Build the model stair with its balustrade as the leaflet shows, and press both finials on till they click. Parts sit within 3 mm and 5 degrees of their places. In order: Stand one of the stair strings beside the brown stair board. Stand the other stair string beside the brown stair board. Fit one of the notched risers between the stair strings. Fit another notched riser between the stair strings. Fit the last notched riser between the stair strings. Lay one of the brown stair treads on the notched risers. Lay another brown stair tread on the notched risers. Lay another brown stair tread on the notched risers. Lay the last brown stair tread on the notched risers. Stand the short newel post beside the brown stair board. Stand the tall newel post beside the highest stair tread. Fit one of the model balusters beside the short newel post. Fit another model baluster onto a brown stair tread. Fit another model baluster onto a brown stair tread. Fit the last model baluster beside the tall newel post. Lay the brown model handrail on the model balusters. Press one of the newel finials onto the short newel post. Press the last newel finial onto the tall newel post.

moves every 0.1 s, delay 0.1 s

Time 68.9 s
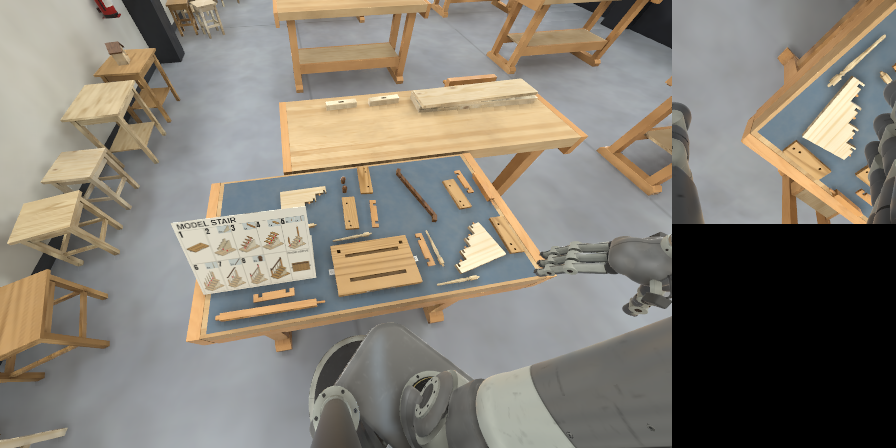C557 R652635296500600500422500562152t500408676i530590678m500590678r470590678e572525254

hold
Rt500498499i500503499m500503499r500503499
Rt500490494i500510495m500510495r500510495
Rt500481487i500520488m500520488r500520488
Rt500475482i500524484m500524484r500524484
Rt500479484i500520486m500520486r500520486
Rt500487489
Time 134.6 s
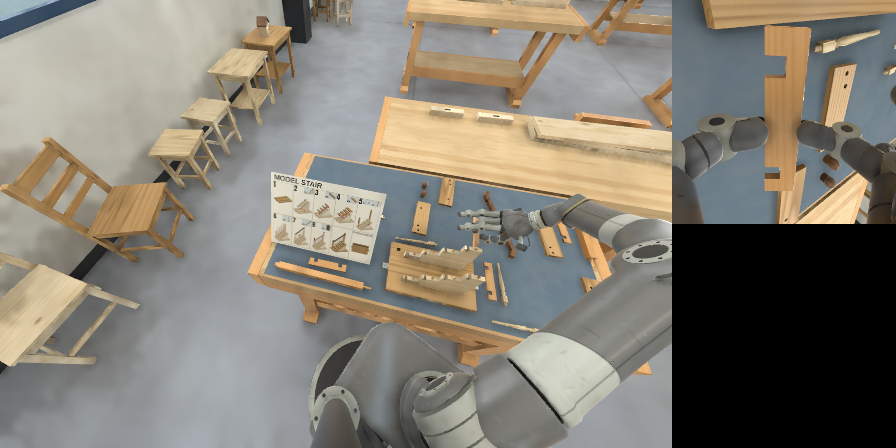C557 R638691361436574521430433524021t500476658i530595676m500520660r470597676e633588278

R496484477508498526500
R496486479508498525500
R496486479507498524500e518541479
R495485477507498525500e517545475
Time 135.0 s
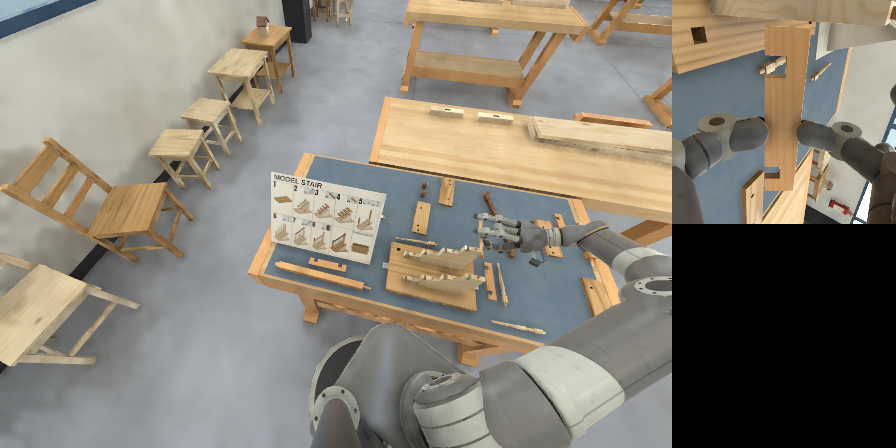C557 R635684352414544526458410513021t500476658i530595676m500520660r470597676e641602268

R495484475507498525500e515547472
R494482474506498524500
R493479472505498521500
R491476469504498516500
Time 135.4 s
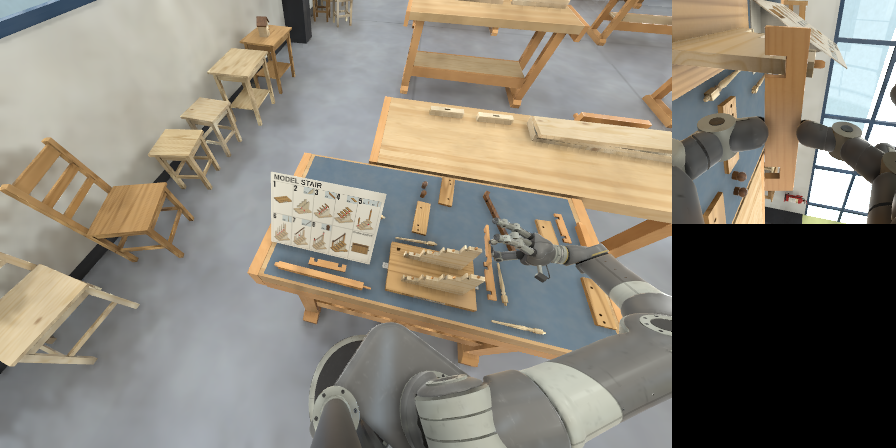C557 R633675340404511527490401503021t500476658i530595676m500520660r470597676e646615256

R490475468503498511500
R488476468
R485482473500499503500
R483488482e505528444
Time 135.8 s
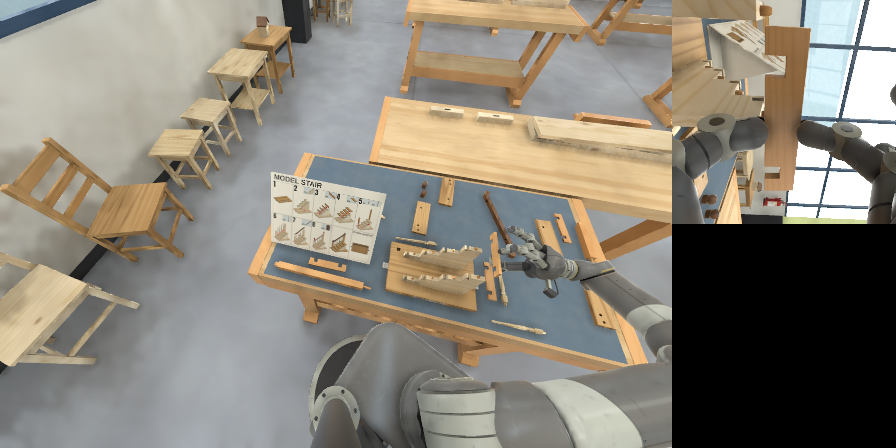C557 R627665327403501526500400501021t500476658i530595676m500520660r470597676e648608243

R482496491
R484501496
R485504500
R489505503500500500500
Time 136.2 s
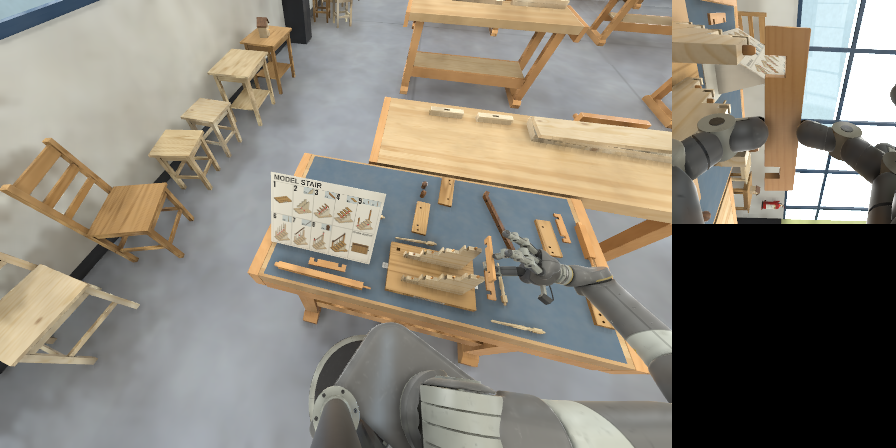C557 R620665325403500525500400501021t500476658i530595676m500520660r470597676e649617230

R495503501
hold
R499500500
hold
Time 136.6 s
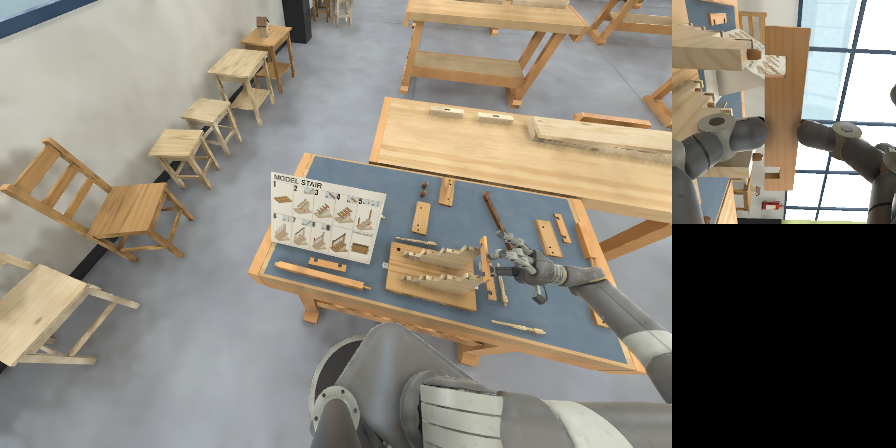C557 R619666325403500525500400501021t500476658i530595676m500520660r470597676e649617230

hold
hold
R500502500501499500500
R500504501501499501500e500516500
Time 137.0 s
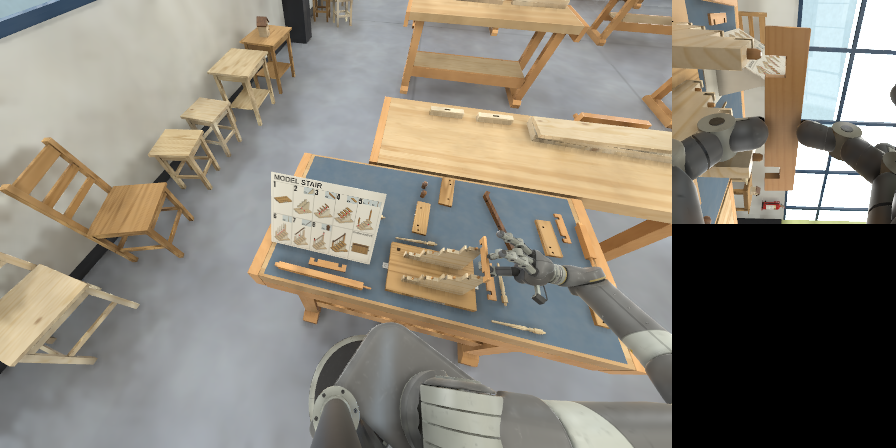C557 R619666325403500525500400500021t500476658i530595676m500520660r470597676e649618230

R501504501501498502500e499518499
R501504501
R500504501
R500504500
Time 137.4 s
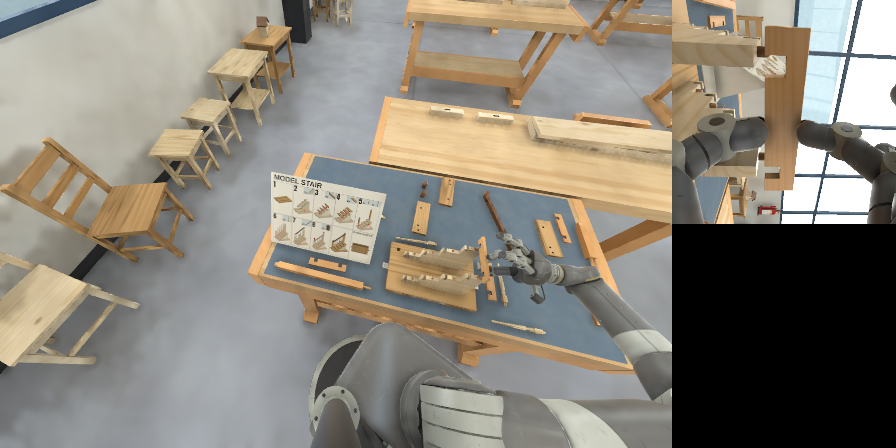C557 R619668325403498523502400499021t500476658i530595676m500520660r470597676e648623231

R500504500
R500504500
hold
hold
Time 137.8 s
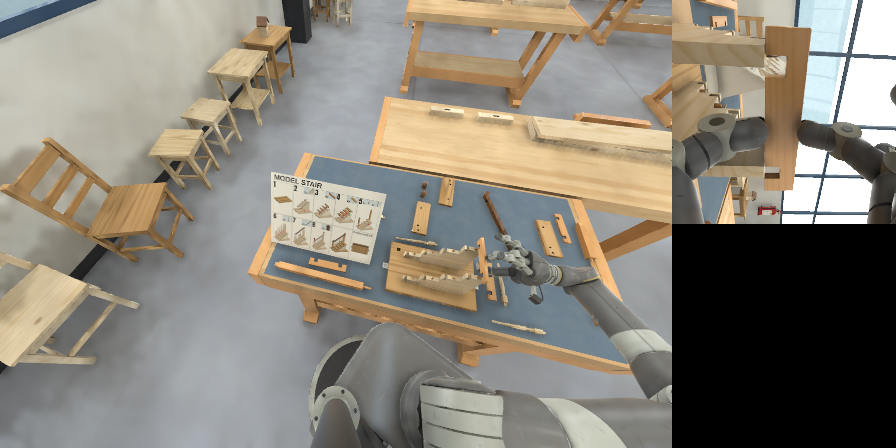C557 R619669325403498523502400499021t500476658i530595676m500520660r470597676e648624231

Rt500503499m500493496r500499500
hold
hold
Rt500502499m500496498
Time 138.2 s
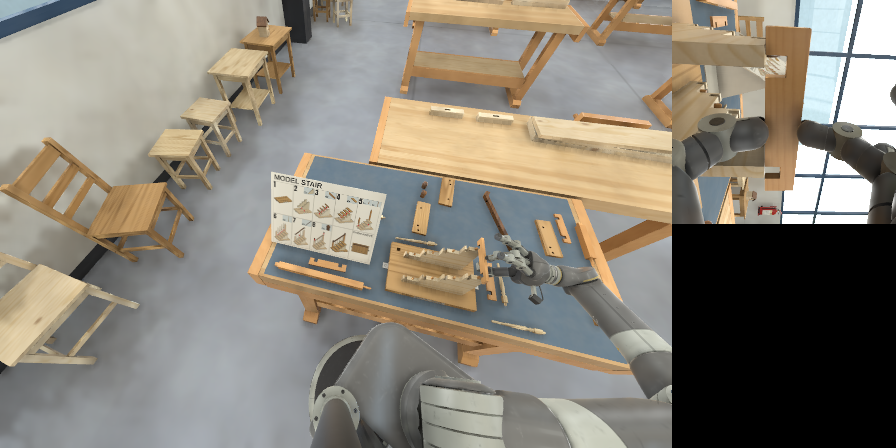C557 R619669325403498523502400499021t500476658i530595676m500520660r470595676e648624231

Rt500500499m500500501r500501500
Rt500498500m500502501
Rt500497500m500503500
Rt500495500m500504499
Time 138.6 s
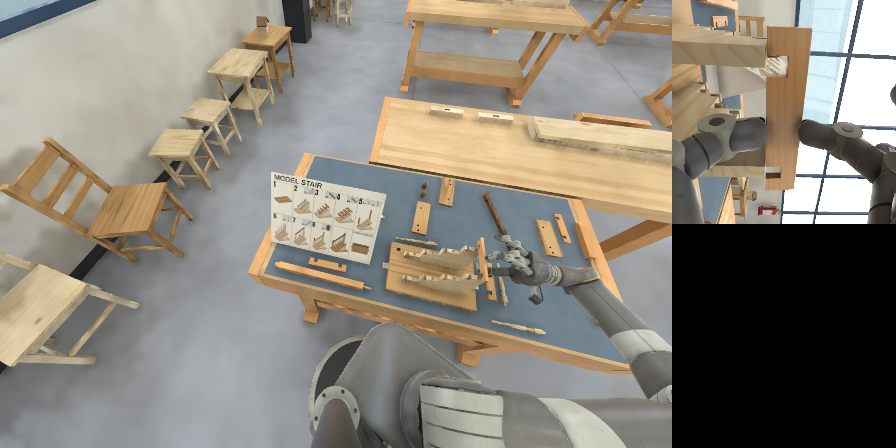C557 R619669325403498523502400499024t500475657i530595676m500522661r470597676e648624231

Rt500490501i500511494m500510500r500510494
Rt500493501i500520489m500509500r500516490
Rt500495500i500520488r500520487
Rt500498500i500515490r500518488
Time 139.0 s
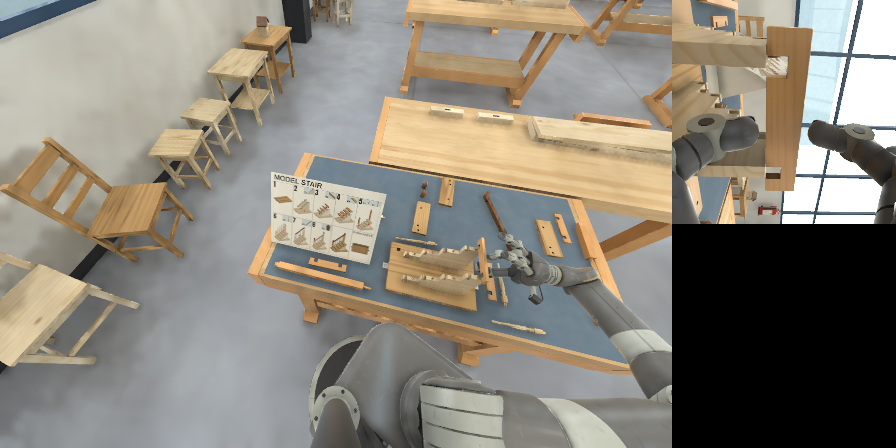C557 R619669325403498523502400499040t500467658i530611667m500531661r470610668e648624231

Ri500512491
Rr500507494
Ri500506495r500503497
Rr500503497
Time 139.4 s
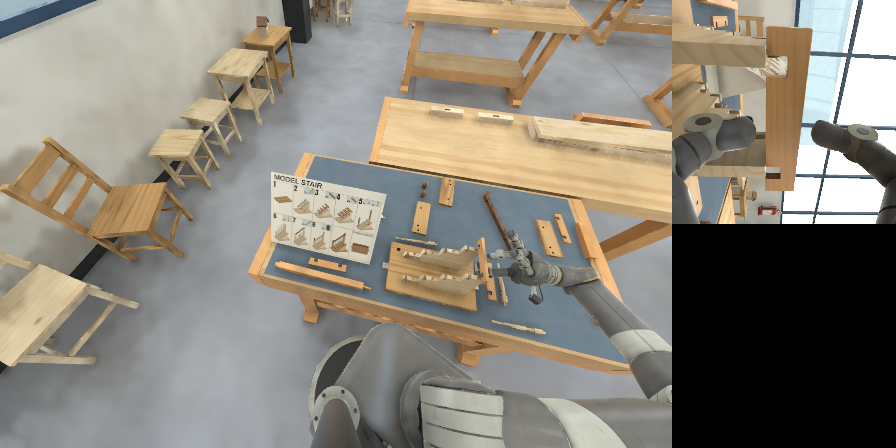C557 R619669325403498523502400499042t500466658i530623659m500532661r470621661e648624231

Ri500502498r500503497
hold
R502500500
R507500499r500503497
R513500497
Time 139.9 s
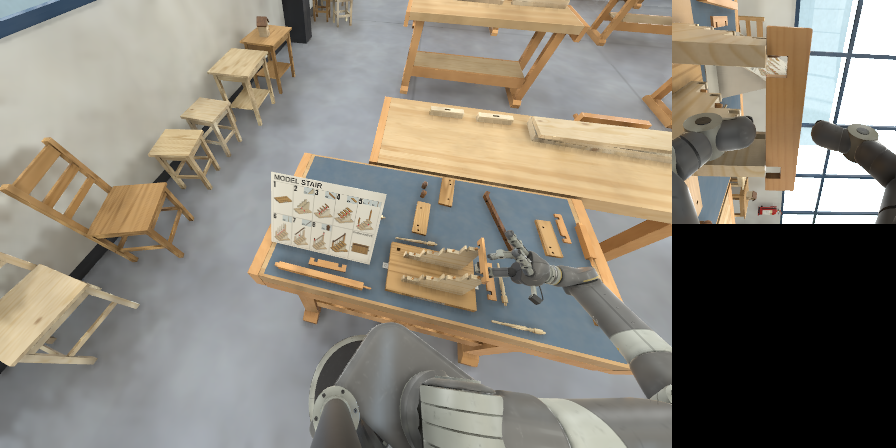C557 R620669325403498523502400499042t500466658i530624657m500532661r470619662e648624231

R518501495r500503497e499513499
R518501495r500506495e499517499
R515500497
R509499499r500508493
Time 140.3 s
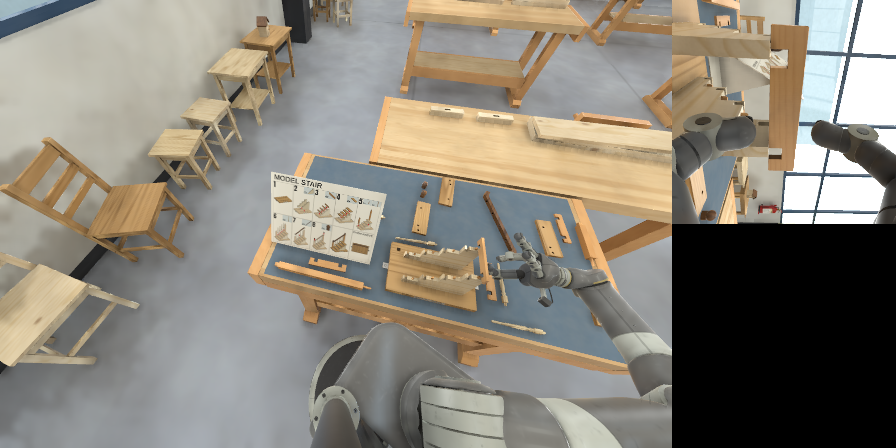C557 R627669324403498523502400499042t500466658i530624657m500532661r470620661e648628232

Rr500503497
hold
hold
Rt500498503i500499502m500502502r500499501
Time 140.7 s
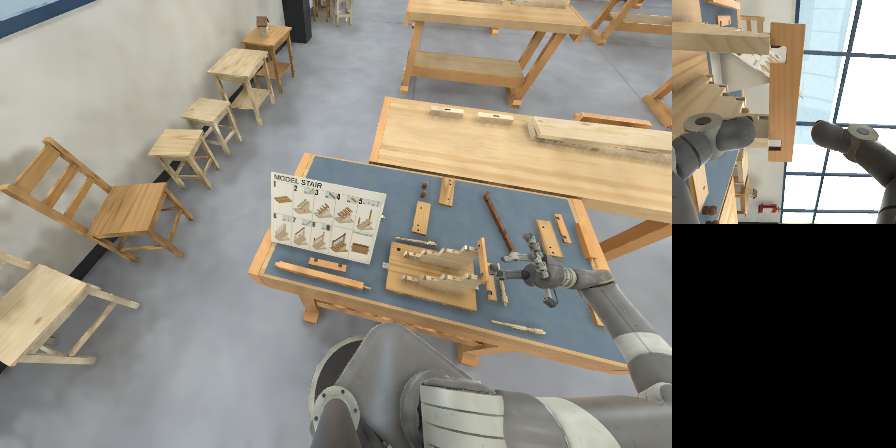C557 R629669323403498523502400499042t500466658i530624657m500532661r470624657e648628232

Rt500488512i500491508m500515512r500491508
Rt500467520i500479516m500536519r500479515
Rt500450516i500472518m500545515r500471518
Rt500454507i500476513m500538506r500476513
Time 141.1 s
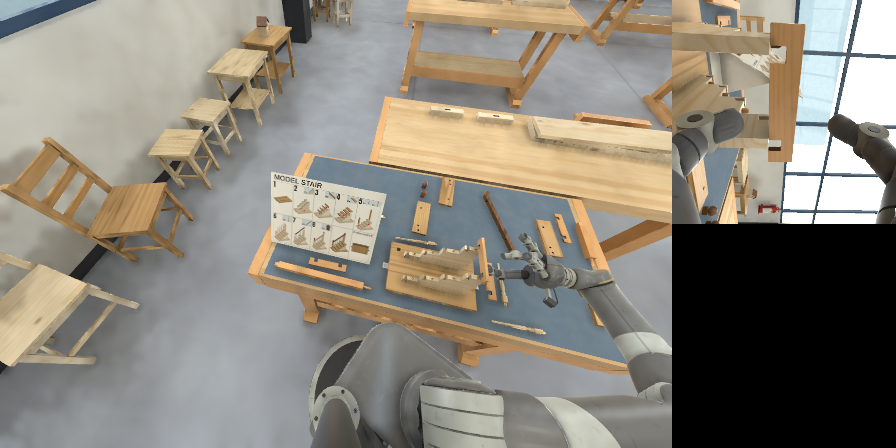C557 R629669323403498523502400499103t500438677i530607671m500565679r470606671e648628232

Ri500484507r500485507
Rt500486497i500492503m500511499r500493503
Rm500507499
hold
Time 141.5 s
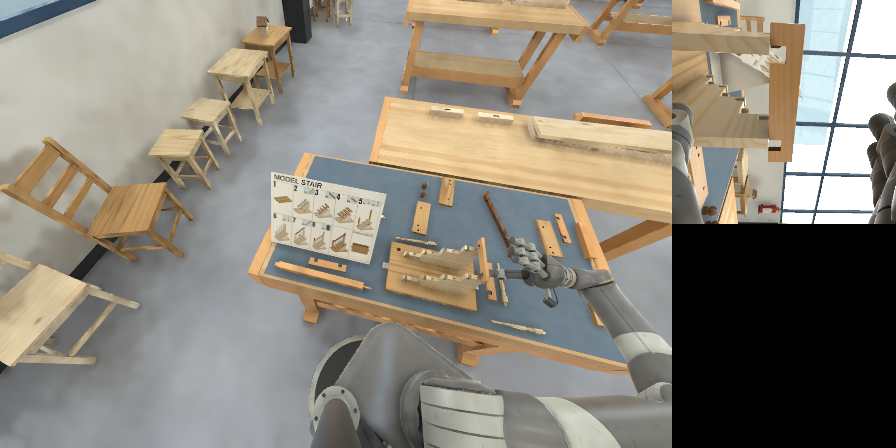C557 R629669323403498523502400499152t500408676i530591678m500588678r470591678e648628232

R499499500t500508500i500490501m500491500r500491501
R498497500t500512500i500487500m500488500r500487500
R497494500i500488500m500489500r500488500
R496491500500500498500t500509499i500490499m500490499r500490499
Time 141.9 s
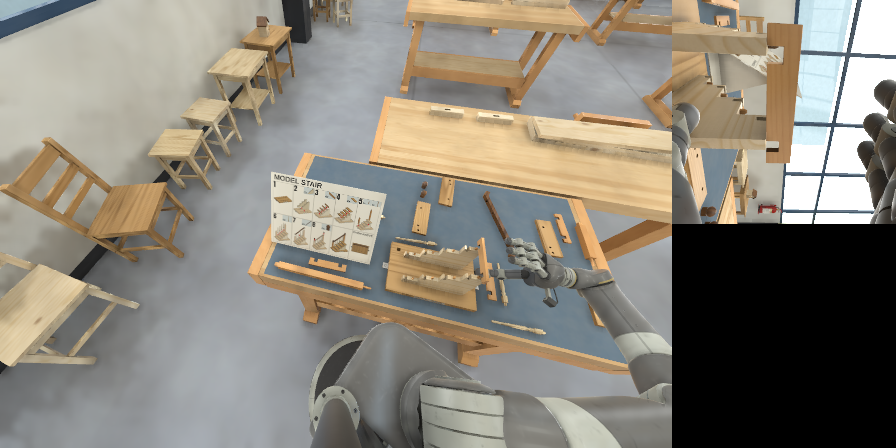C557 R628668323403498523502400499137t500418677i530578678m500578679r470579678e648627231

R495489501499500495500t500507500i500489500m500489500r500489500
R494487501498500492500t500507500i500489500m500489500r500489500
R495488500497500487500t500507500i500488500m500489500r500488500
R496489500496500484500t500507499i500488500m500489500r500488500
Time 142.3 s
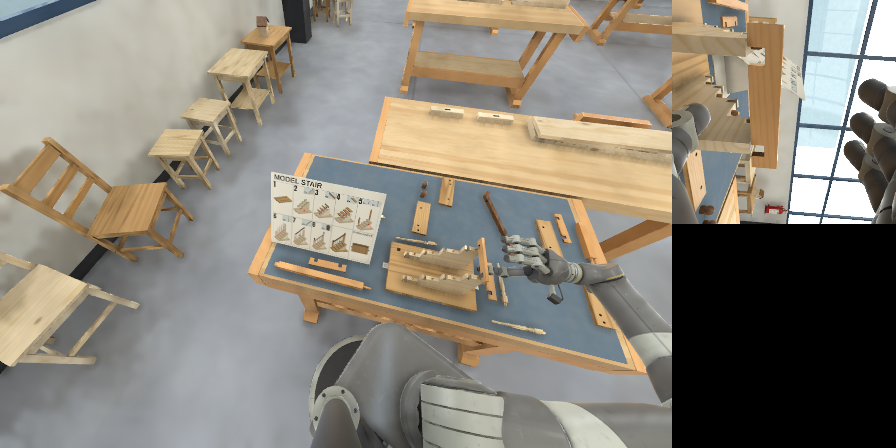C557 R625663324403511523489401502116t500426677i530565678m500565678r470566678e648617228

R496490501495500482500t500508499i500488500m500489500r500488500
R496491501495500481500t500509499i500488500m500489500r500488500
R496491500496500480500t500509500i500488500m500489500r500488500
R496491500496501480500t500510500i500488500m500488500r500488500
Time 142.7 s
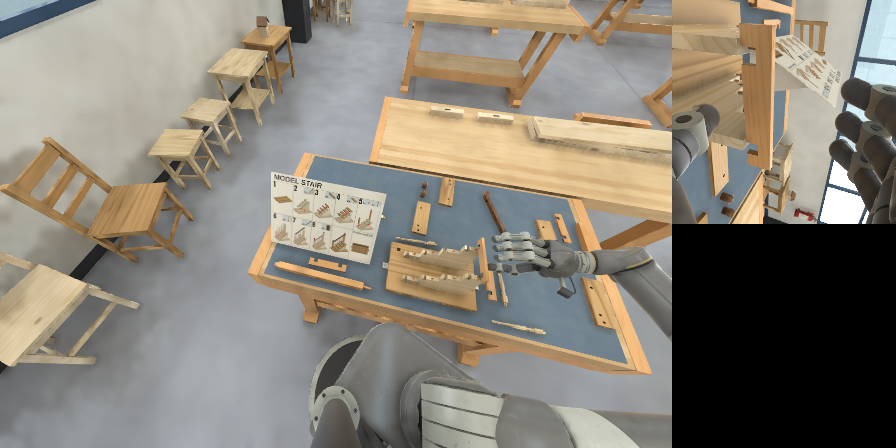C557 R624660324411539521462408509094t500435676i530551678m500552678r470552678e646598226

R496491501495501480500t500511500i500488500m500488500r500488500
R496492501495500480500t500511500i500488500m500488500r500488500
R495492501495500480500t500511500i500488500m500488500r500488500
R495491501495500479500t500511500i500488500m500488500r500488500
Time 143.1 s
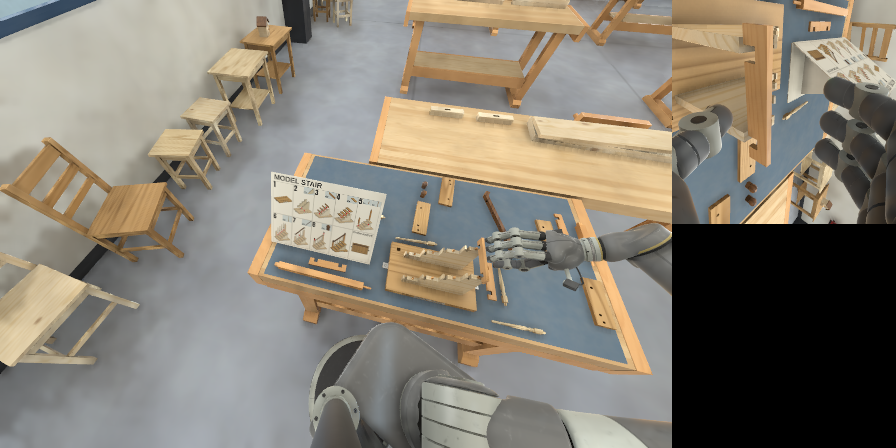C557 R622657324427566518436425516068t500447676i530537678m500538678r470538678e640579225

R495490501495500479500t500512500i500488500m500487500r500488500
R495491501495500479500t500512500i500489500m500487500r500488500
R495493501495500480500t500512500i500495500m500494500r500495500
R494492501495500481500t500512500i500496500m500495500r500495500
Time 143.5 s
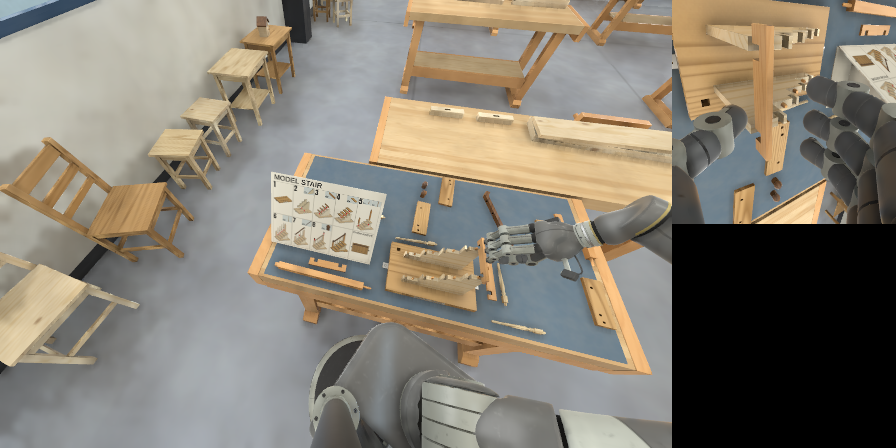C557 R621654325451587512416450521041t500459676i530524678m500524679r470524678e629559228

R494492501496500480500t500512500e471465509
R495493501496500480500t500512500i500498500
R496496500496500483500t500502499i500498499m500498499r500498499
R496500501496500486500t500504499i500497499m500497499r500497499
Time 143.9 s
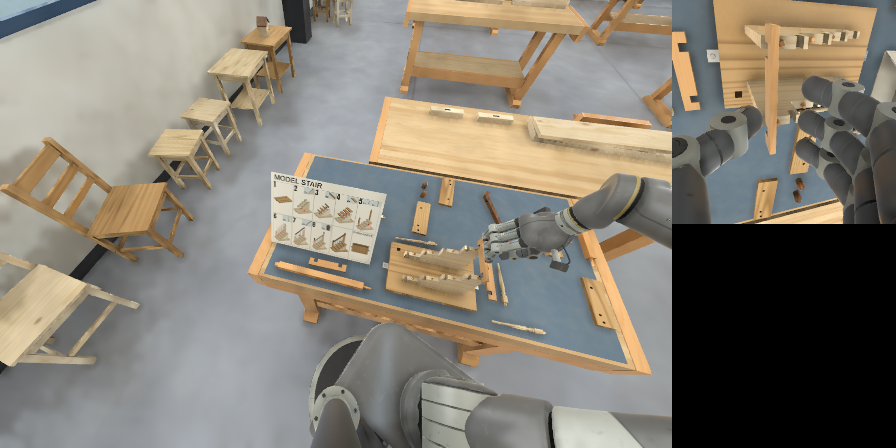C557 R619651325478597506405477523027t500471676i530522678m500522678r470522678e616545232

R497504501497500489500t500501500i500499500m500500499r500499500
R498506500498500493500t500505500i500499500m500499500r500499500
R499506500499500496500t500506499i500498500m500498500r500498500
R500506500
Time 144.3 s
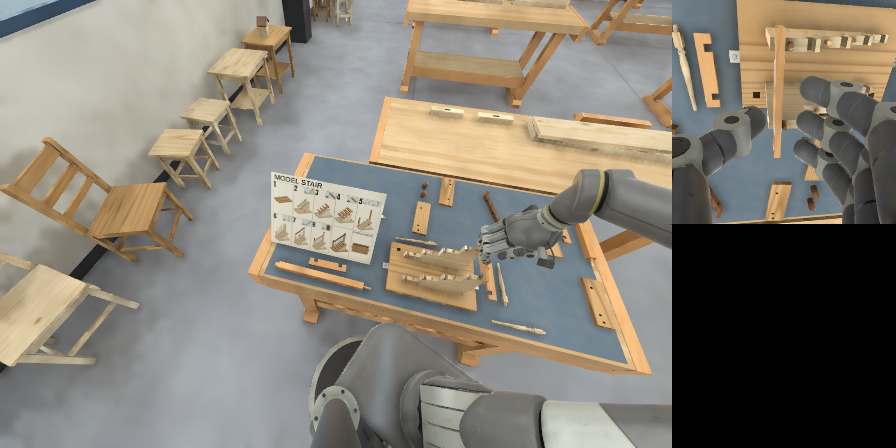C557 R619654325490599503403490524023t500474675i530521678m500521678r470520678e611541236

R500504500t500501500i500501500m500501500r500501500
R500502500
Rt500499501r500503500
hold
Rm500501500
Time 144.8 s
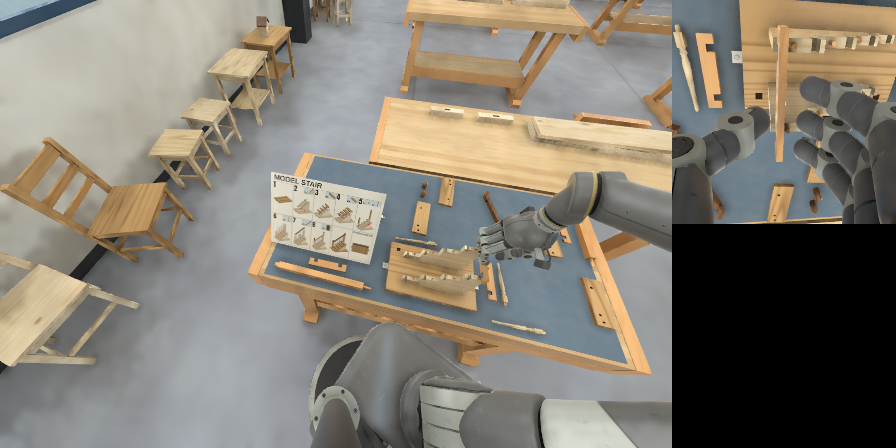C557 R619655325490599503403490524023t500475676i530522678m500521678r470522678e611541237

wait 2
R499503500
R499506501
R500510502
R501513502
